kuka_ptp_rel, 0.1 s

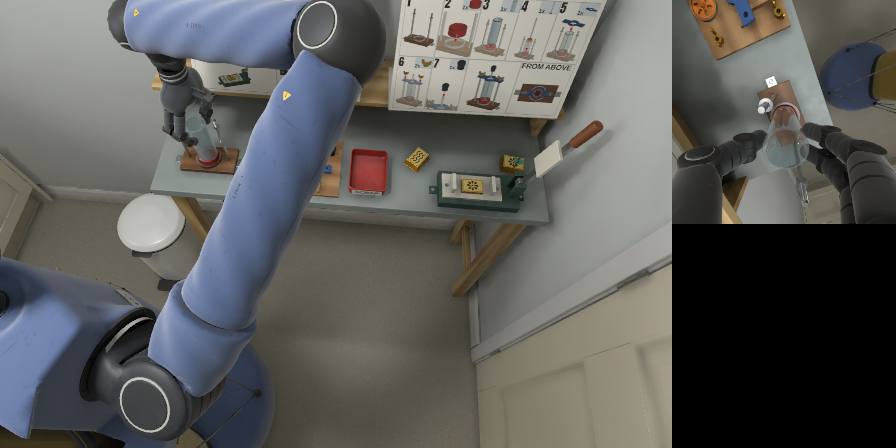R joints 128 10 -108 114 -64 29 20, 591 120 969, 1 2 -100, -100 8 -1, 43, tips 0 -33 176, 15 33 178, -15 32 178. Torso joints 516. Base. Camera 115 -495 1856, 40 19 -90, 44 -90 1

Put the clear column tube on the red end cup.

PTP_REL {A1 -0.22, A2 -0.07, A3 -0.09, A4 -0.01, A5 0.05, A6 -0.25, A7 0.02}
GRIP(27.9)
